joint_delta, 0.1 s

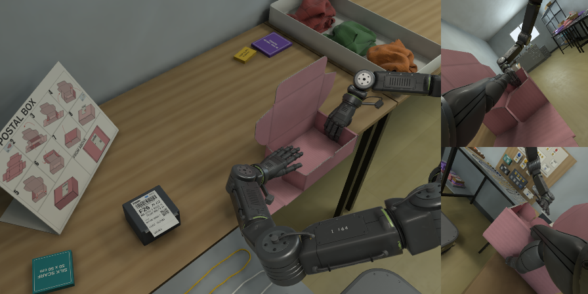R joints 50 40 -65 79 110 -66 -79, 494 -120 19, -4 21 -98, -15 97 21, 4, tips 14 32 104, 18 49 106, 4 48 106, -10 49 101, -23 49 91. L joints 54 55 -76 86 142 -54 -89, 475 159 59, -4 -47 -88, -9 88 -47, 25, tips 47 -87 62, 22 -121 81, 3 -129 86, -15 -122 82, -33 -103 72. Torso joints 697. Base. Camera -7 832 1076, 50 -44 -74, -65 -76 1

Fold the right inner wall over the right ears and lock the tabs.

R505503502502503490500498t499499500i500500500r500501500l500500500 L500500500499500500499499t500500500i500500500m500500500r500500500l500499499 B500500500
